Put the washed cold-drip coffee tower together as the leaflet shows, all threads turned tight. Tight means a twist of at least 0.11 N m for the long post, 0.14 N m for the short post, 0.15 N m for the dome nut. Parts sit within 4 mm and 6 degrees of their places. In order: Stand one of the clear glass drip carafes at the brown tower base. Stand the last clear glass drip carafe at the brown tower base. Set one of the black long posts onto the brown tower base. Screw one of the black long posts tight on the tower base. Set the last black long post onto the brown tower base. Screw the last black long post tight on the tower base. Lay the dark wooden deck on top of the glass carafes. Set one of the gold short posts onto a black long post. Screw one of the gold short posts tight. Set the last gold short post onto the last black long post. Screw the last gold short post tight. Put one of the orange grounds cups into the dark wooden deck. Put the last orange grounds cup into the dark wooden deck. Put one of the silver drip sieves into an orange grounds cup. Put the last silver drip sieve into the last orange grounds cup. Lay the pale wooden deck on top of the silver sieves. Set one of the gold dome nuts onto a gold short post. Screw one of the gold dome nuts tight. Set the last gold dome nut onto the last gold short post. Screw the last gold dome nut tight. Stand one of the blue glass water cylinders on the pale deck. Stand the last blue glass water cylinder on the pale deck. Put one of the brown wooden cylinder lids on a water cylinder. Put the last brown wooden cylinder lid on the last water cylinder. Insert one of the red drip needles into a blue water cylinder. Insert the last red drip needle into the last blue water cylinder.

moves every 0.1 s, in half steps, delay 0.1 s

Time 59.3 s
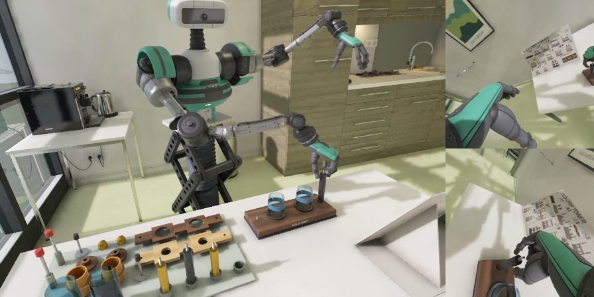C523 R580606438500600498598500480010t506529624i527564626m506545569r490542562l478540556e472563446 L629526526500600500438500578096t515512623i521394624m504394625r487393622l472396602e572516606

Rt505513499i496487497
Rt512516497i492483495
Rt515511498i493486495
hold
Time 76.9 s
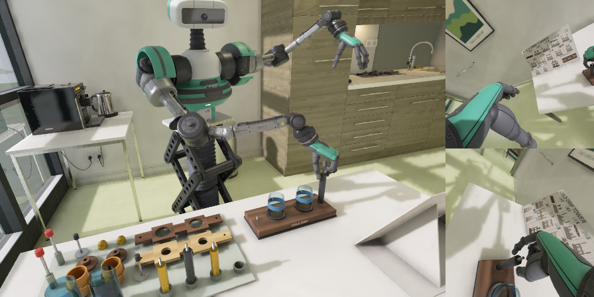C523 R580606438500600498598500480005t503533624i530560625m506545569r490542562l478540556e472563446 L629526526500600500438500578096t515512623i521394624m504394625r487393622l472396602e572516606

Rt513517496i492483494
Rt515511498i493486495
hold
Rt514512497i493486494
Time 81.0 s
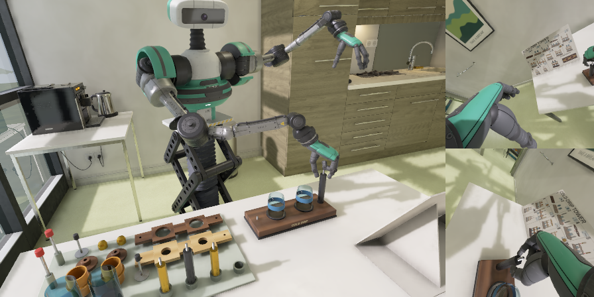C523 R580606438500600498598500480014t517527624i515567626m506544571r490542563l478540557e472563446 L629526526500600500438500578096t515512623i521394624m504394625r487393622l472396602e572516606

R500500500500496500500r499500502
R500500500500490500500
R500498500502484501500r500499501l500500501
R500498500503480499500r500499501
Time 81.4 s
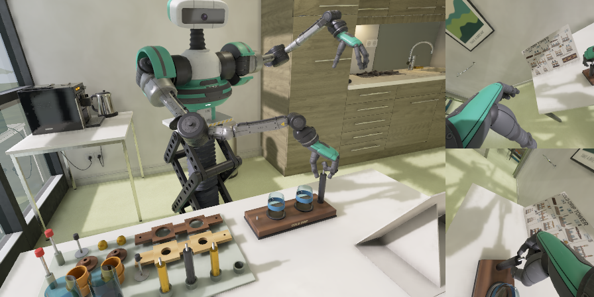C523 R580606439500600498599500485014t515526624i515568626m506543574r490541565l479539559e472563446 L629526526500600500438500578096t515512623i521394624m504394625r487393622l472396602e572516606

R499500502503480499500
R497500501502480501500
R500500500500484500500
R500500500500488500500
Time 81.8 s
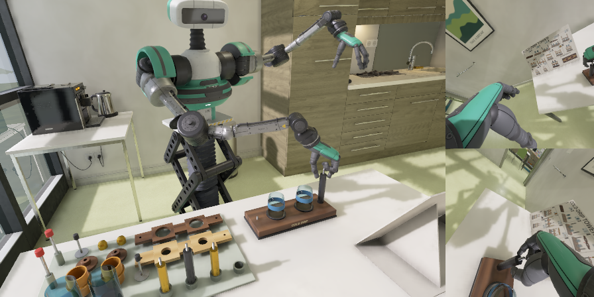C523 R580606439500600499600500500014t515526624i515568626m506543574r490540566l479539560e472562445 L629526526500600500438500578096t515512623i521394624m504394625r487393622l472396602e572516606

hold
hold
Ri500498499
R499500502500502500500t500504500i500494500
R499500502500504500500
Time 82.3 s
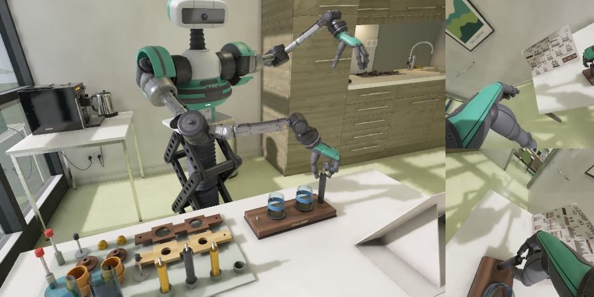C523 R580606439500600499600500504014t515526624i515567625m506543574r490540566l479539560e473561445 L629526526500600500438500578096t515512623i521394624m504394625r487393622l472396602e572516606

R498500499500504500500t500504500
R498500499500504500500t500504500i500500499
R498500499500506500500t500506498i501490497
R500500500500508500500t502523492i505473490m500500498r500500498l500500498
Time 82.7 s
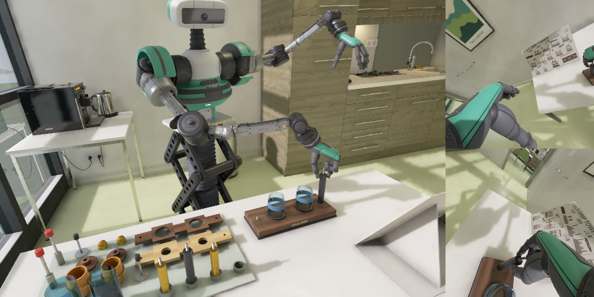C523 R580606439500600499600500501009t515530624i515564626m506543574r490540566l479539560e472561445 L629526526500600500438500578096t515512623i521394624m504394625r487393622l472396602e572516606

R500498500500512500500t504536482i508460479m500500497r500500497
R500498500500514500500t505541478i509457474m500500497l501500497
R498498499500516500500t506541478m500500497r500500497
R498498499500516500500m500500497r500500497l501501497
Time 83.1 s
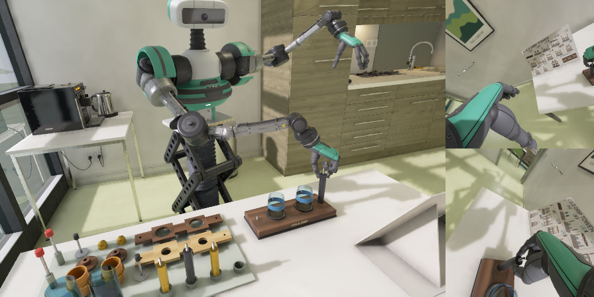C523 R580606439500600499600500493006t515532624i516561625m506544571r490540563l479539558e472562446 L629526526500600500438500578096t515512623i521394624m504394625r487393622l472396602e572516606

R498498499500516500500m500500497
R500498500500516500500m500500497r500500497l500500498
R500498500500516500500t508540478m500500497l500500498
R498498499500516500500
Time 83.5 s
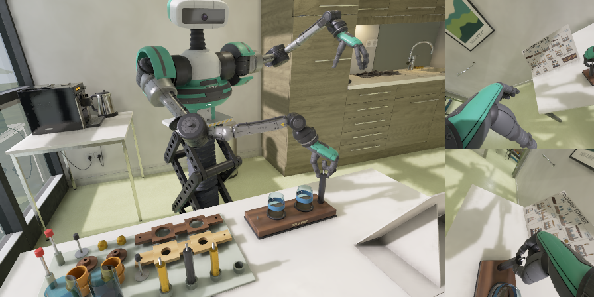C523 R580606439500600499598500481005t513532623i516562625m506544568r490540560l479540555e472563447 L629526526500600500438500578096t515512623i521394624m504394625r487393622l472396602e572516606

R499498497499518502500t510540478i508458474m500500497r500501498l500501498
R499498497499518502500
R499498497500516500500
R499498497500516500500t513540478m500501498r500501499l500501499
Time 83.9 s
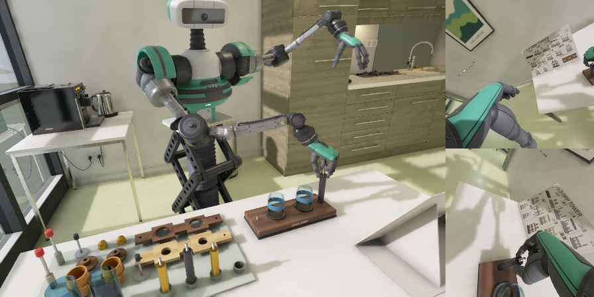C523 R580606439500600499595500469005t510533623i517561625m506544564r490541557l478541552e472564448 L629526526500600500438500578096t515512623i521394624m504394625r487393622l472396602e572516606

R497498497499516502500
R497498497499512502500
R497498497500508500500t515540478i508459475r499501499l500500499e503494495
R497498497500508500500e501494494
